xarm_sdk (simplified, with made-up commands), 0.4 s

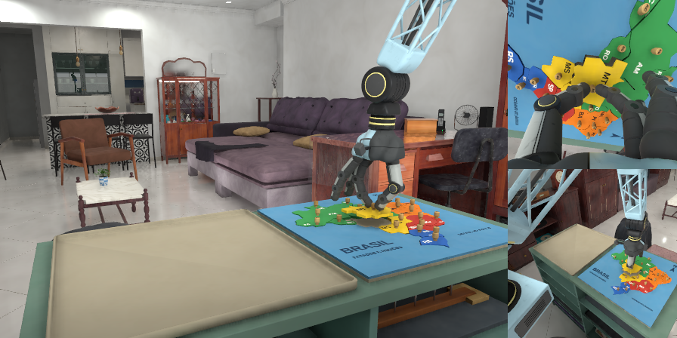R 603 -300 65, 5 0 -100, 100 -1 5, 7, tips 0 -16 175, 30 95 176, 0 15 178, -30 96 176. Base. Camera 102 550 326, 73 -66 -19, -67 -74 -1
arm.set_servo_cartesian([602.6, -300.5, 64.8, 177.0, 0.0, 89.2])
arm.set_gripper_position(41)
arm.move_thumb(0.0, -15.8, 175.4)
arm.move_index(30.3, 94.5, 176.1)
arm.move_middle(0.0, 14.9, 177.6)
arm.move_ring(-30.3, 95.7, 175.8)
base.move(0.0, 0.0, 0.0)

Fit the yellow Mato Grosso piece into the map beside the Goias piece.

arm.set_servo_cartesian([601.7, -301.1, 41.0, 176.0, -0.4, 88.7])
arm.set_gripper_position(0)
arm.move_thumb(0.0, -11.3, 173.4)
arm.move_index(30.3, 96.6, 175.5)
arm.move_middle(0.0, 7.4, 174.8)
arm.move_ring(-30.3, 96.6, 175.0)
